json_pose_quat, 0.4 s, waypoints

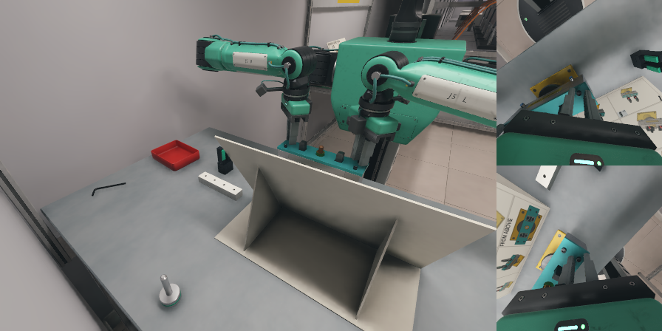R 417 -165 152, 0 0 -100, -71 -70 0, 18. L 418 32 152, 0 0 -100, 64 76 0, 18. Base. Camera 992 120 474, -66 -51 -55, -60 80 -2
{"right": {"position": [0.417, -0.165, 0.152], "rotation": [0.002, 0.922, -0.386, 0.001], "gripper": 0.018}, "left": {"position": [0.418, 0.032, 0.152], "rotation": [0.000, -0.343, -0.939, 0.001], "gripper": 0.018}, "base": [0.000, 0.000, 0.000]}

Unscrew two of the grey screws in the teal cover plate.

{"right": {"position": [0.417, -0.164, 0.152], "rotation": [0.002, 0.795, -0.607, -0.002]}, "left": {"rotation": [-0.002, -0.570, -0.821, 0.000]}}
